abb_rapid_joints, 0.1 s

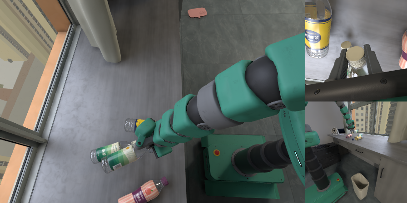R joints -2 15 -1 26 12 4 -34, 647 32 907, 35 3 -94, -43 90 -13, 30. Torso joints 386. Camera 595 165 1576, 6 -43 -90, -100 -4 -5
MoveAbsJ [-1.6,14.9,-1.4,25.7,11.6,4.0,-33.7], vmax, fine, tool0;
g_MoveTo 30.3;
Set_torso [386.4];

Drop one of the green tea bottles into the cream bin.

MoveAbsJ [-1.2,14.4,-0.6,26.4,10.8,3.5,-34.8], vmax, fine, tool0;
g_MoveTo 20.2;
